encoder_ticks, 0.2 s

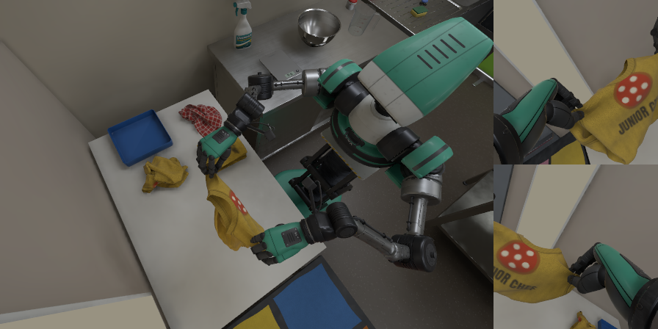R joints 85 34 -47 92 46 -72 38, 646 -114 1264, 43 19 -88, 88 12 46, 1, tips 17 34 124, 22 51 126, 5 50 126, -13 47 122, -28 49 109. L joints 89 39 -54 91 54 -67 38, 646 122 1262, 41 -21 -88, -88 14 -45, 1, tips 17 -34 124, 21 -51 126, 3 -49 126, -12 -47 122, -28 -49 110. Torso joints 292. Base. Camera 743 164 1916, -28 -34 -90, -83 55 5
3010,2433,1518,3090,2573,1228,2476,1,17,34,124,22,51,126,5,50,126,-13,47,122,-28,49,109,3066,2489,1435,3085,2658,1287,2484,1,17,-34,124,21,-51,126,3,-49,126,-12,-47,122,-28,-49,110,292,0,0,2048

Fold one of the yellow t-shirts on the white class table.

3025,2422,1520,3069,2574,1230,2466,0,19,68,108,18,30,116,5,40,120,-13,48,122,-28,49,109,3078,2478,1438,3063,2659,1290,2470,0,19,-67,109,19,-30,116,5,-38,120,-13,-47,122,-28,-49,110,292,0,0,2048
